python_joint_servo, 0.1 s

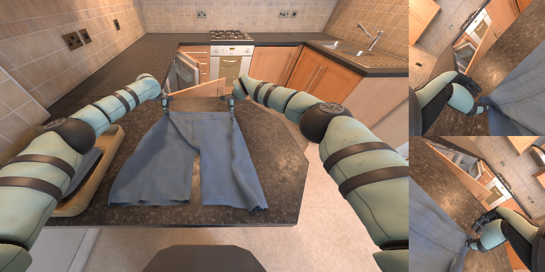R joints 94 30 -87 42 -119 56 -154, 741 -135 947, 4 0 -100, 100 1 4, 22, tips 12 21 105, 18 56 105, 3 56 105. L joints 83 36 -62 48 77 -65 51, 737 199 947, 3 0 -100, -100 -1 -3, 26, tips 13 -20 105, 18 -58 105, 3 -59 106. Torso joints 238. Base. Head 0 39. Camera 150 1 1363, 69 0 -73, 0 -100 0
right.servo_j([1.640, 0.527, -1.513, 0.736, -2.081, 0.973, -2.687])
right.gripper.move(0.022)
right.move_thumb(0.012, 0.021, 0.105)
right.move_index(0.018, 0.056, 0.105)
right.move_middle(0.003, 0.056, 0.105)
left.servo_j([1.447, 0.637, -1.079, 0.837, 1.341, -1.138, 0.897])
left.gripper.move(0.026)
left.move_thumb(0.013, -0.020, 0.105)
left.move_index(0.018, -0.058, 0.105)
left.move_middle(0.003, -0.059, 0.106)
torso.move(0.238)
base.move(0.000, 0.000, 0.000)
head.move(0.002, 0.680)

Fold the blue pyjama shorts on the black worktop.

right.servo_j([1.672, 0.549, -1.515, 0.758, -2.071, 1.007, -2.701])
right.gripper.move(0.044)
right.move_thumb(0.013, 0.010, 0.105)
right.move_index(0.018, 0.069, 0.106)
right.move_middle(0.003, 0.069, 0.105)
left.servo_j([1.471, 0.656, -1.064, 0.861, 1.364, -1.187, 0.910])
left.gripper.move(0.046)
left.move_thumb(0.013, -0.011, 0.105)
left.move_index(0.018, -0.069, 0.105)
left.move_middle(0.003, -0.069, 0.105)
